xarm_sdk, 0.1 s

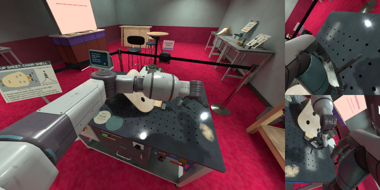R 466 -439 1225, 50 0 -86, 49 83 28, 64, tips 22 16 153, 30 100 154, 6 100 155. L 732 -140 985, 12 25 -96, -93 37 -1, 45, tips 21 -13 153, 22 -103 155, 9 -55 79. Base. Head 14 40. Camera 175 21 1494, 74 19 -65, 25 -97 0
right.set_servo_cartesian([465.9, -439.5, 1225.0, 161.8, 24.4, 141.7])
right.set_gripper_position(456)
right.move_thumb(21.6, 15.8, 153.3)
right.move_index(29.8, 99.9, 154.4)
right.move_middle(5.7, 100.2, 154.6)
left.set_servo_cartesian([732.4, -140.2, 985.1, -179.1, 16.2, -111.7])
left.set_gripper_position(325)
left.move_thumb(21.3, -13.4, 153.5)
left.move_index(21.7, -103.4, 154.8)
left.move_middle(8.7, -55.2, 78.6)
base.move(0.0, 0.0, 0.0)
head.move(14.4, 40.4)

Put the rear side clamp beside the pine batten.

right.set_servo_cartesian([465.4, -439.6, 1224.8, 161.9, 24.4, 141.7])
right.set_gripper_position(457)
right.move_thumb(21.6, 15.7, 153.3)
right.move_index(30.0, 99.4, 154.3)
right.move_middle(5.7, 100.4, 154.6)
left.set_servo_cartesian([775.0, -103.7, 980.9, -179.1, 14.4, -106.2])
left.set_gripper_position(214)
left.move_thumb(22.5, -40.0, 150.3)
left.move_index(24.3, -78.0, 151.9)
